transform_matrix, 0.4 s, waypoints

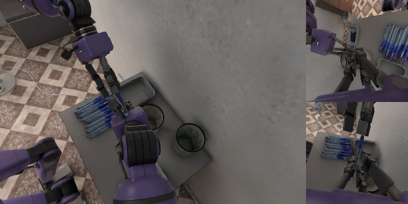R 483 -65 785, 22 64 -73, 98 -17 14, 9. L 476 12 840, -3 -74 -67, -34 64 -69, 4. Camera 372 -296 1347, 33 34 -88, 82 -57 8
right matrix: 0.035 0.975 0.219 0.483 0.746 -0.172 0.643 -0.065 0.665 0.141 -0.734 0.785; gripper: 0.009
left matrix: -0.938 -0.345 -0.030 0.476 -0.210 0.635 -0.743 0.012 0.275 -0.691 -0.668 0.840; gripper: 0.004

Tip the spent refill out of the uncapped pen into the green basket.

right matrix: 0.033 0.975 0.218 0.482 0.747 -0.169 0.643 -0.065 0.664 0.142 -0.734 0.785; gripper: 0.000
left matrix: -0.315 -0.949 -0.025 0.485 -0.624 0.227 -0.747 0.007 0.715 -0.219 -0.664 0.846; gripper: 0.005
